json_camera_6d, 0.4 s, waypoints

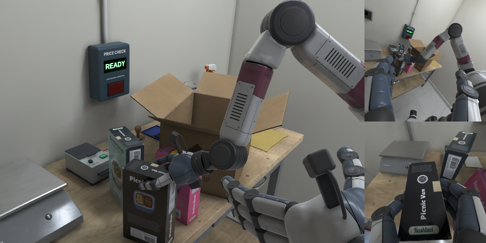R -80 151 895, -80 31 51, 40 -34 85, 57, tips 0 -40 145, 23 34 147, 0 35 147, -23 35 147. L 134 71 415, -12 -30 95, 93 -37 0, 126, tips 0 76 145, 23 -74 147, 0 -74 147, -23 -74 147. Camera 708, 7 -92 -40
{"right": {"position": [-0.080, 0.151, 0.895], "rotation": [-0.440, -0.886, -0.149, 0.403, -0.343, 0.849], "gripper": 0.057, "thumb": [0.000, -0.040, 0.145], "index": [0.023, 0.034, 0.147], "middle": [0.000, 0.035, 0.147], "ring": [-0.023, 0.035, 0.147]}, "left": {"position": [0.134, 0.071, 0.415], "rotation": [-0.347, -0.881, -0.322, 0.931, -0.366, -0.001], "gripper": 0.126, "thumb": [0.000, 0.076, 0.145], "index": [0.023, -0.074, 0.147], "middle": [0.000, -0.074, 0.147], "ring": [-0.023, -0.074, 0.147]}}

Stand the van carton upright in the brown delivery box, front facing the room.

{"right": {"position": [-0.076, 0.105, 0.877], "rotation": [-0.436, -0.890, -0.136, 0.426, -0.337, 0.840], "gripper": 0.042, "thumb": [0.000, -0.023, 0.142], "index": [0.023, 0.025, 0.145], "middle": [0.000, 0.025, 0.145], "ring": [-0.023, 0.026, 0.145]}, "left": {"position": [0.134, 0.071, 0.415], "rotation": [-0.347, -0.881, -0.322, 0.931, -0.366, -0.001], "gripper": 0.126, "thumb": [0.000, 0.076, 0.145], "index": [0.023, -0.074, 0.147], "middle": [0.000, -0.074, 0.147], "ring": [-0.023, -0.074, 0.147]}}
